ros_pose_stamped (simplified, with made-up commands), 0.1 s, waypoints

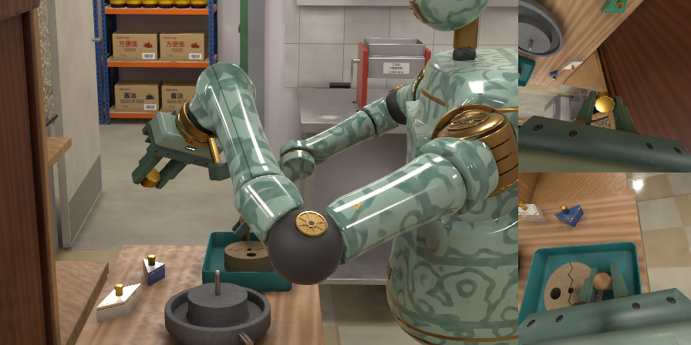R 469 -384 72, 61 18 -77, 26 -97 -2, 22. L 536 165 360, 63 -30 -72, 70 62 36, 30. Base. Camera 233 1394 740, 10 -95 -28, -99 -11 0
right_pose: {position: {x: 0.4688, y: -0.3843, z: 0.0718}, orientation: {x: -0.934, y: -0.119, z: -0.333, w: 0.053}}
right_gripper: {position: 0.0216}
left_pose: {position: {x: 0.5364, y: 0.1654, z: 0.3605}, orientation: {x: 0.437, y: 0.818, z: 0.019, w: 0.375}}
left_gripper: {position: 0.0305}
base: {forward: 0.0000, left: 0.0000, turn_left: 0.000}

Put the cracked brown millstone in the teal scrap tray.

right_pose: {position: {x: 0.4667, y: -0.3841, z: 0.0648}, orientation: {x: -0.934, y: -0.117, z: -0.331, w: 0.061}}
right_gripper: {position: 0.0120}
left_pose: {position: {x: 0.5350, y: 0.1655, z: 0.3616}, orientation: {x: 0.436, y: 0.820, z: 0.016, w: 0.371}}
left_gripper: {position: 0.0214}
base: {forward: 0.0004, left: 0.0002, turn_left: 0.000}
